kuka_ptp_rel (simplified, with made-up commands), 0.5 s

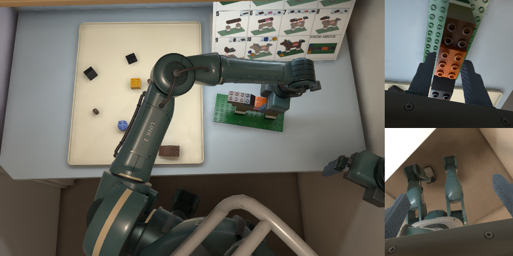R joints -20 140 57 112 -37 92 -123, 316 -169 376, 0 0 -100, 0 -100 0, 110. L joints 101 8 -110 73 -76 88 -12, 505 49 117, -5 19 -98, -95 -30 -1, 35. Torso joints 314. Base. Camera 112 84 1028, 24 12 -96, 45 -89 0

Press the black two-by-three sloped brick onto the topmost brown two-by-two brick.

R: PTP_REL {A1 0.02, A2 0.02, A3 0.03, A4 0.04, A5 0.02, A6 -0.02, A7 0.05}
L: PTP_REL {A1 2.10, A2 2.16, A3 0.96, A4 3.21, A5 1.05, A6 1.22, A7 2.10}
L: GRIP(38.8)
